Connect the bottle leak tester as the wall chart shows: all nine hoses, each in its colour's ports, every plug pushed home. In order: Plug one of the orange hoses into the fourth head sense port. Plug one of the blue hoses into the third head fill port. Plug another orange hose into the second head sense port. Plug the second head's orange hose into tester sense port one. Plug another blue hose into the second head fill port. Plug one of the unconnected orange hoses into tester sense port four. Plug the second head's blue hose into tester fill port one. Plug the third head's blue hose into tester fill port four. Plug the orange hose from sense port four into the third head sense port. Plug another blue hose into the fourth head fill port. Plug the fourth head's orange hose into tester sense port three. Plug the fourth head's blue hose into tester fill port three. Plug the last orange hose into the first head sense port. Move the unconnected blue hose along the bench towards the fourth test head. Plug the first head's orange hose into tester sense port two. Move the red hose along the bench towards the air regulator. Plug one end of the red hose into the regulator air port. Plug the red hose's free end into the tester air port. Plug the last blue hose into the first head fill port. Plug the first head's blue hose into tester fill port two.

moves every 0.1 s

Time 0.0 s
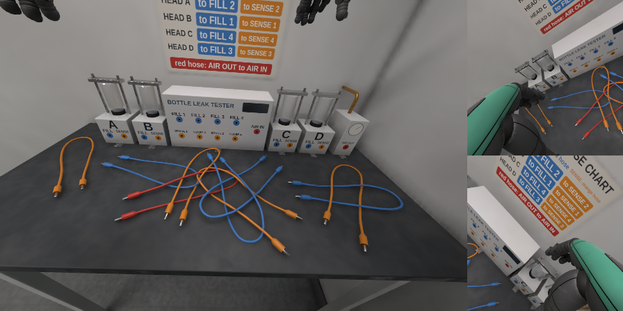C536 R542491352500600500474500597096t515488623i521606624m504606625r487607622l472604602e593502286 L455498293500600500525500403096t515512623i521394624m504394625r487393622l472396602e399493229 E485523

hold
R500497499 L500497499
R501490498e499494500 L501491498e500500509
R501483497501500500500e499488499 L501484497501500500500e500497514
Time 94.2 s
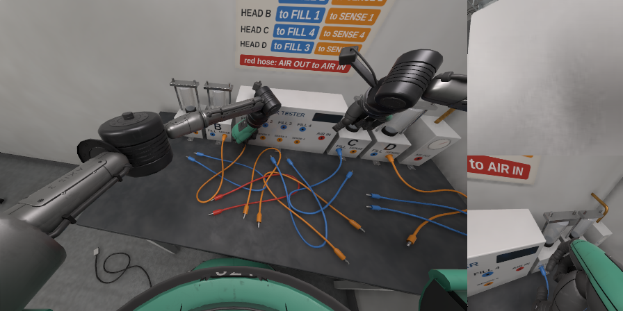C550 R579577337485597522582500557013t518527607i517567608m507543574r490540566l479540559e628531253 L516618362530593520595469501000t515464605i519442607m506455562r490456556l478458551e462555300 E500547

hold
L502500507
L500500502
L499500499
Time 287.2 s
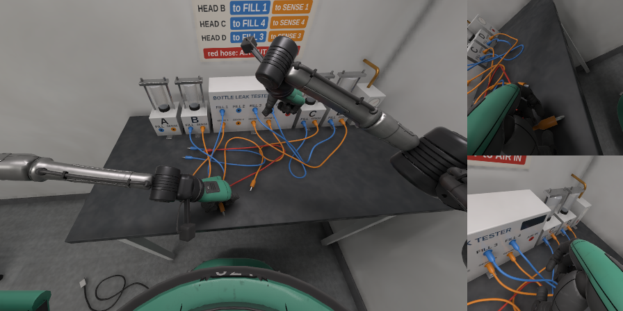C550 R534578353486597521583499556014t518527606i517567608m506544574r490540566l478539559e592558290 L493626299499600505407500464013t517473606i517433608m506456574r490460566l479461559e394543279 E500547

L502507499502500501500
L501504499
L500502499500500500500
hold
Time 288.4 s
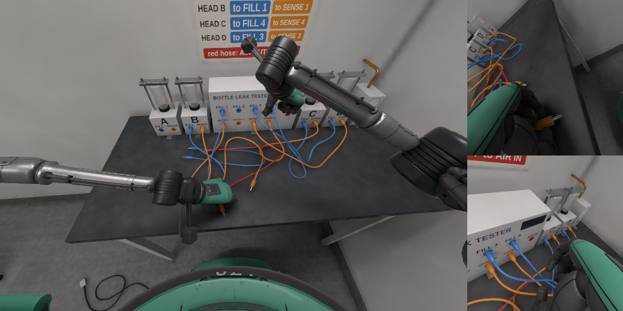C550 R534578353486597521583499556014t518527606i517567608m506544574r490540566l478539559e592558290 L493627298498600505407500464004t517468607i518441608m506456574r490460566l479461559e394544279 E500547

Lt501497498i501504498r500500499
Lt501488493i502512492m500500497r500500497l500499498
Lt502480487i504519486l501500497
Lt503477486i505522485m500500497r500500497l501499497
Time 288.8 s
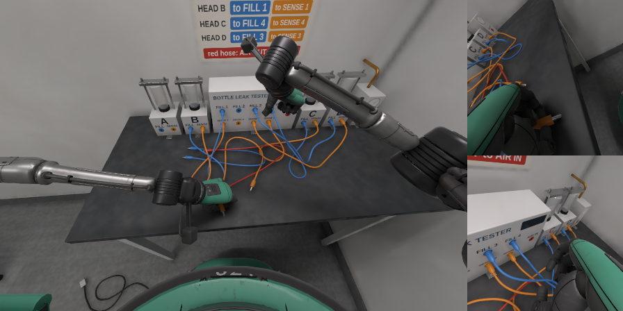C550 R534578353486597521583499556014t518527606i517567608m506544574r490540566l478539559e592558290 L493627298498600505407500464000t518465605i519443607m506456571r491460564l479461557e394544279 E500547

Li505521486m500500497r500500497l501499497
Lm500500497r500500497
Lt503478487m500500497r500500497l500500498
Li505522485m500500497r500500497l500500498
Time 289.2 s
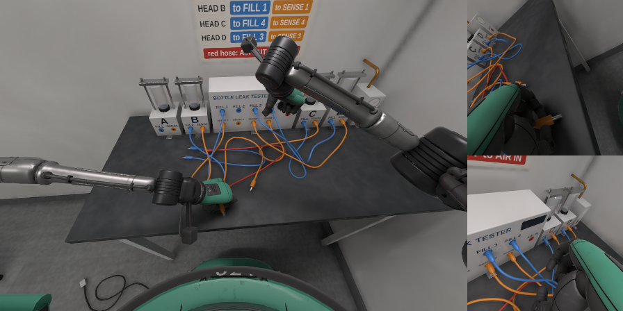C550 R534578353486597521583499556014t518527606i517567608m506544574r490540566l478539559e592558290 L493627298498600505407500464000t517464605i519443607m507456568r491460560l479460554e394545279 E500547

hold
L500494500t503478486m500500497r499499498l500499498
L500486501
L498477504499496500500
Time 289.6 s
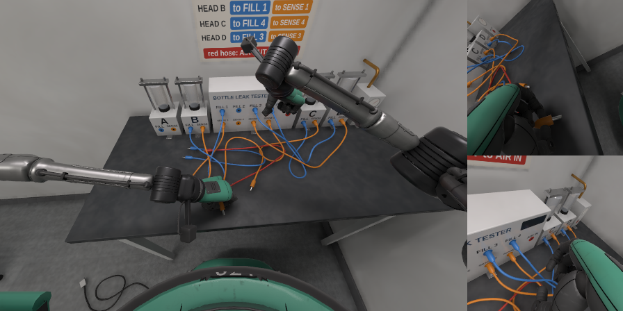C550 R534578353486597521583499556014t518527606i517567608m506544574r490540566l478539559e592558290 L493623299498600505407500463000t517464605i519443608m507456564r490459558l479459552e394543278 E500547

L497470507498491501500i505522484m500499498r500499499l500499499
L495466513497484501500
L493466519496477501500e497485498
L490468523495472501500r500499499e498486499
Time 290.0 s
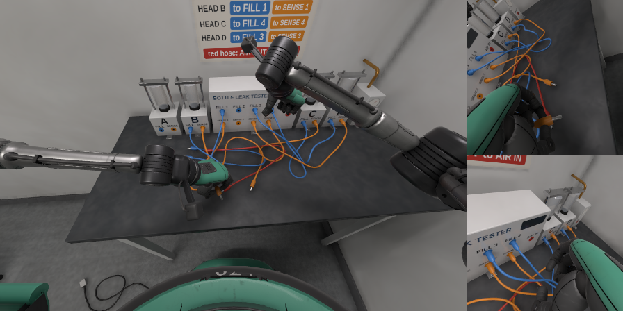C550 R534578353486597522583499557014t518527606i517567608m506544574r490540566l478539559e592558290 L490609305497600499421497439000t517464605i519443608m507455563r490459557l478458551e392537277 E500547

L488471523494470500500e499488499
L485474521494469499500
L482478519494468499500
L481481518494468499500
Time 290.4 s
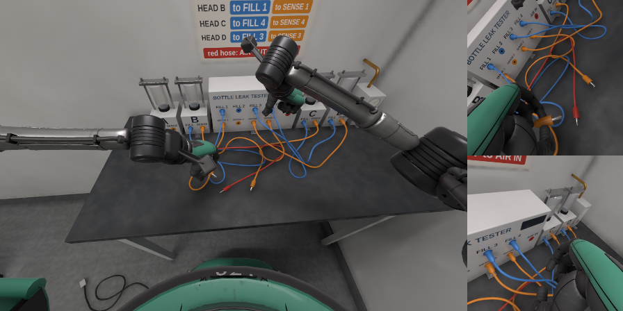C550 R534578353486597521583499556014t518527606i517567608m506544574r490540566l478539559e592558290 L484598313502599489457491410000t516464605i519443608m507455563r490458556l478458551e390533275 E500547

L480483518495468498500
L480484518495469497500e499494497
L479486518496469497500e498493497
L478488517496468497500e497495497
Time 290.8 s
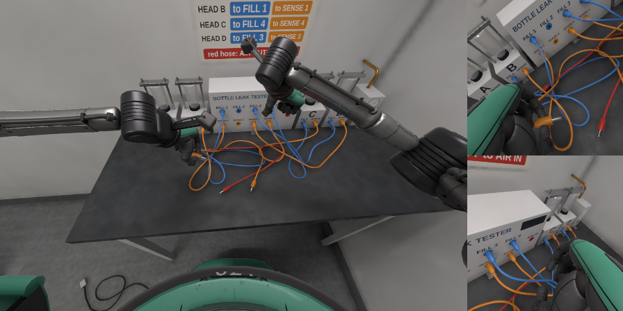C550 R534578354486597522582499557014t518527606i517567608m506544574r490540566l478539559e592558290 L475592321513598486501486401000t516464605i519443608m507455563r490458556l478458551e389531274 E500547

L477491517496468496500e499498498
L477493518497469495500e498498497
L476497516498469495500
L475500515499468495500
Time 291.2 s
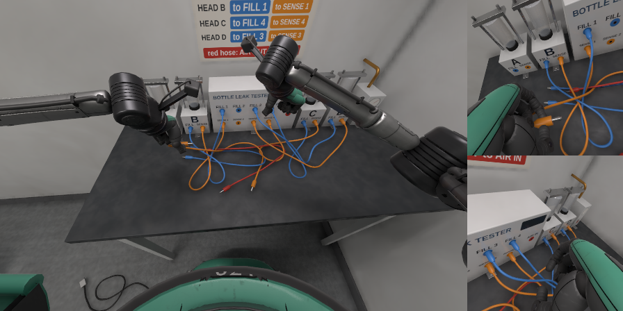C550 R534578353486597521583499556014t518527606i517567608m506544574r490540566l478539559e592558290 L466589328527596491545480413000t516464605i519443608m507455563r490458556l478458551e388530272 E500547

L475504515499468495500
L476507514500469495500
L475510514500469495500
L475514513501468495500e500504500
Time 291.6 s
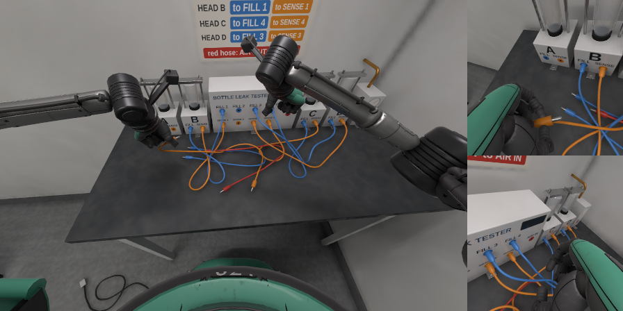C550 R534578353486597522583499556014t518527606i517567608m506544574r490540566l478539559e592558290 L455593335535593506578474443000t516464605i519443608m507455563r490458556l478458551e387533270 E500547

L475517512502468495500e500503500
L475520513502468495500
L476522514502468495500
L478526517503469496500
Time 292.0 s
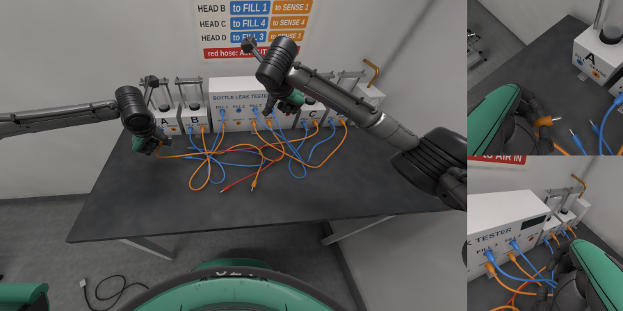C550 R534578353486597522583499557014t518527606i517567608m506544574r490540566l478539559e592558290 L445602342535590526593468483000t516464605i519443608m507455563r490458556l478458551e387536271 E500547

L481530520504470497500
L487534522503476498500
L494534523502486499500e516512518
L499530524501494499500e516509517
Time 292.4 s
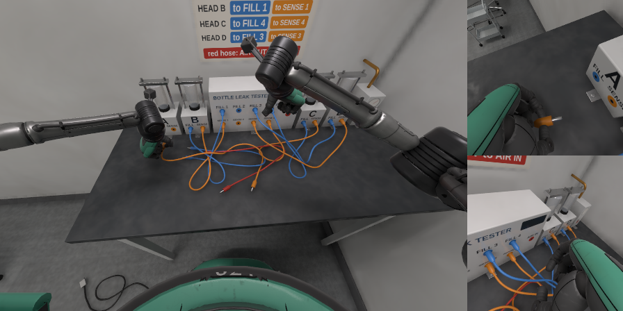C550 R534578353486597522583499556014t518527606i517567608m506544574r490540566l478539559e592558290 L440617352528588538593466510000t516464605i519443608m507455563r490458556l478458551e393542277 E500547

L500522525
L500514523
L499506521
L499502514
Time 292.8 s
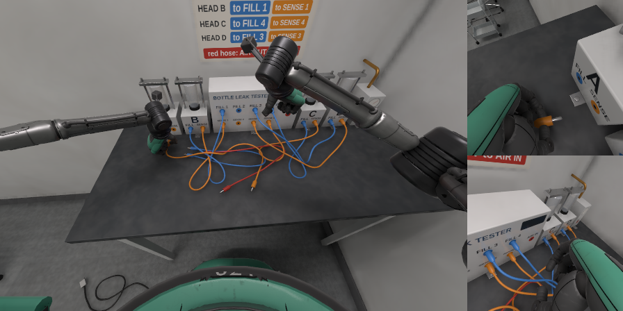C550 R534578353486597521583499556014t518527606i517567608m506544574r490540566l478539559e592558290 L439622361528588539593465511000t516464605i519443608m507455563r490458556l478458551e399545283 E500547

hold
hold
hold
hold
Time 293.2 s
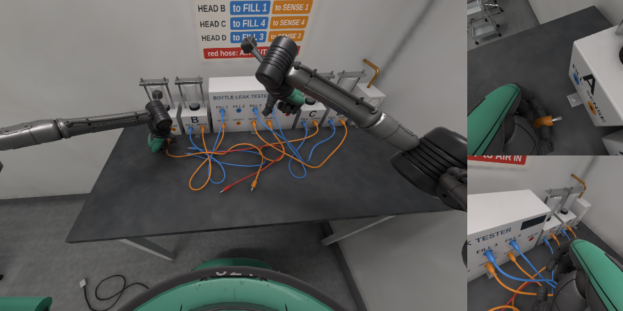C550 R534578353486597522583499557014t518527606i517567608m506544574r490540566l478539559e592558290 L439622362528588539593465510000t516464604i519443608m507455563r490458556l478458551e399545284 E500547

L501500508500497500500
L502500516499493501500
L502500518498492501500
L502500516498493500500
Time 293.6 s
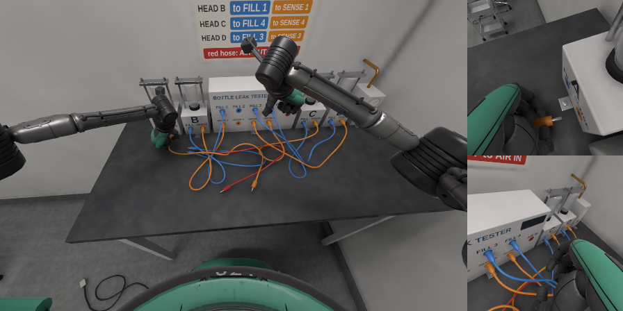C550 R534578353486597521583499556014t518527606i517567608m506544574r490540566l478539559e592558290 L440622368524589539592466519000t516464604i519443608m507455563r490458556l478458551e404546288 E500547

L501499513498494500500
L501499509499496500500
L501499504500498500500
L500500501
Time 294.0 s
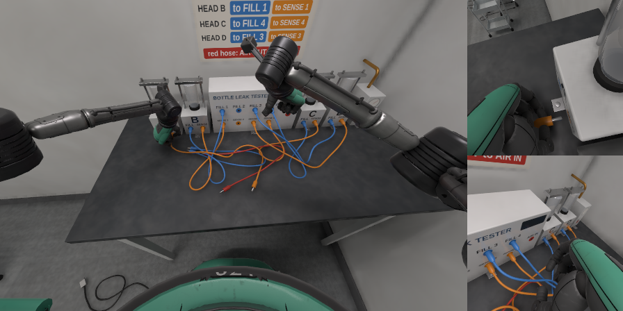C550 R534578353486597521583499556014t518527606i517567608m506544574r490540566l478539559e592558290 L440622371523589539591466525000t516464604i519443608m507455563r490458556l478458551e409547291 E500547

hold
hold
hold
L500499503
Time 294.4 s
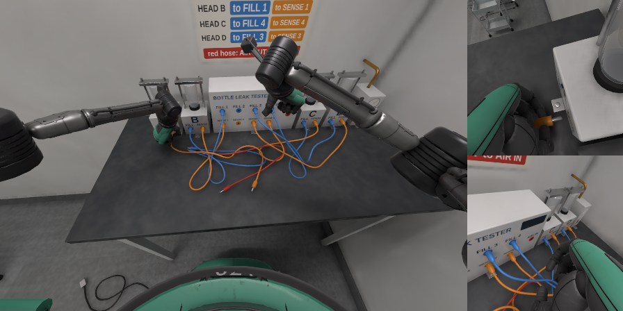C550 R534578353486597521583499557014t518527606i517567608m506544574r490540566l478539559e592558290 L440622371523589539591466525000t516464604i519443608m507455563r490458556l478458551e409547291 E500547

L499499507499499500500
L499500508
L499500506
L500500505e504497503
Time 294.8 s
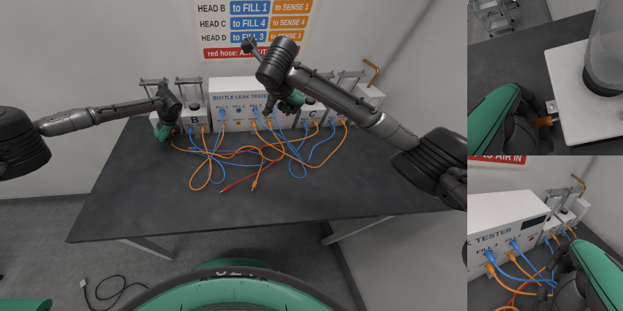C550 R534578353486597521583499556014t518527606i517567608m506544574r490540566l478539559e592558290 L440622374522589539591466526000t516464604i519443608m507455563r490458556l478458551e411547292 E500547

L500499504
hold
hold
hold
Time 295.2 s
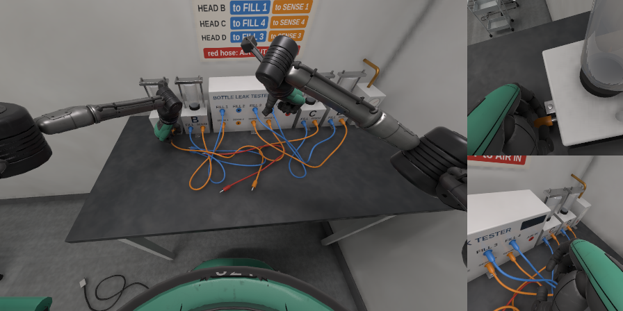C550 R534578353486597522583499556014t518527606i517567608m506544574r490540566l478539559e592558290 L440622375522589539591466526000t516464604i519443608m507455563r490458556l478458551e412546293 E500547

L500500503
L500499505501500500500
L500499507
L500499508
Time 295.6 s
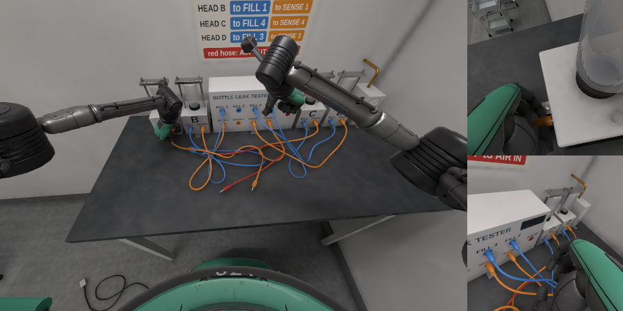C550 R534578353486597522583499556014t518527606i517567608m506544574r490540566l478539559e592558291 L440622376522589539591466526000t515463604i519443608m507455563r490458556l478458551e413546293 E500547

L501499507
L501498508
L501498509
L501498509
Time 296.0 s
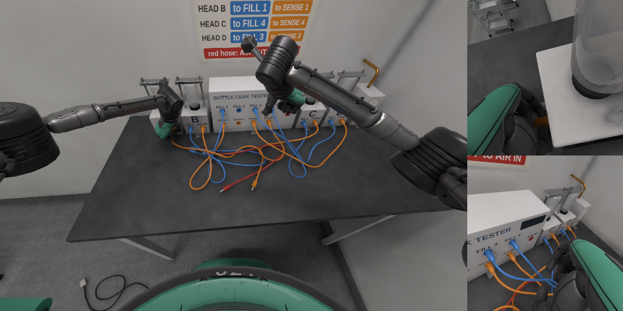C550 R534578354486597522583499556014t518527606i517567608m506544574r490540566l478539559e592558291 L440622378522589539591466526000t514463603i518442608m507455563r490458556l478458551e414547294 E500547

L501499509
L502500508
L501499506
L501498505
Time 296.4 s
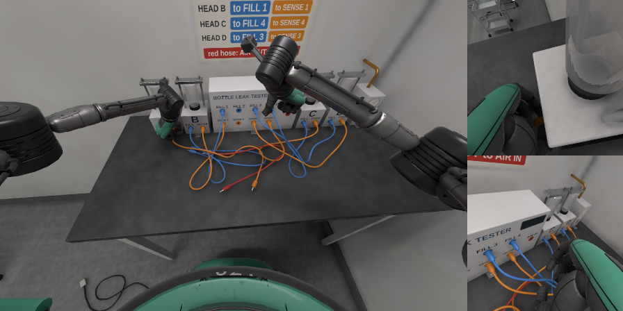C550 R534578354486597522583499556014t518527606i517567608m506544574r490540566l478539559e592558291 L440622379522589539591466526000t514462603i518442608m507455563r490458556l478458551e415547295 E500547

L500498502
L500499499
L500499497t506480488i506524482r500499500
L500499495
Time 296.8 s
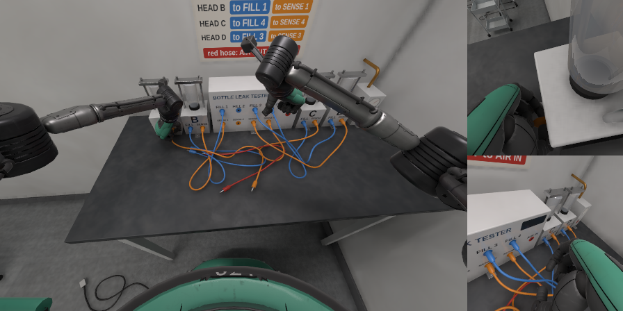C550 R534578353486597521583499557014t518527606i517567608m506544574r490540566l478539559e592558290 L440622377522589540591466525000t516463604i518443608m507455563r490457556l478458551e414547293 E500547

hold
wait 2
Lt504481490i505521485m500500501
L500500499t502492498i502510493m500501505r500501502l500500502
Lt501505501i500496498m500502508r500502507l501503505
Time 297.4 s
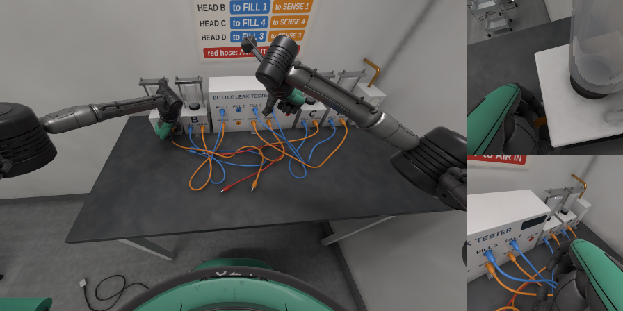C550 R534578353486597521583499556014t518527606i517567608m506544574r490540566l478539559e592558290 L440622377522589539591466525000t516463604i518443609m507455563r490457556l478458551e414547293 E500547

L500499497t501508502i499491499m500500506r500502505l501502504
L500494492t501510503i499490499m500500504l500502506
L501488488500501501500t500507501r500500502
L503484482500506503500t500502500i500498500m500500504l500501502
